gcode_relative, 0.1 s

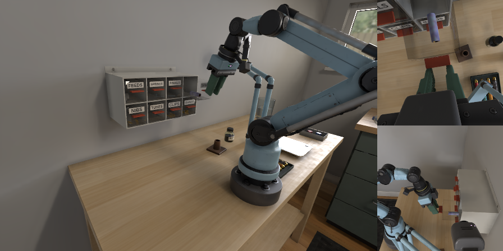R 156 -156 289, 27 -27 -92, -71 -71 0, 23. Camera 199 506 399, 5 -93 -35, -100 -8 5

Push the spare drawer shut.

G91 G1 X11.0 Y-11.0 Z0.0 A-2.4 B-2.4 C0.1 S23.4
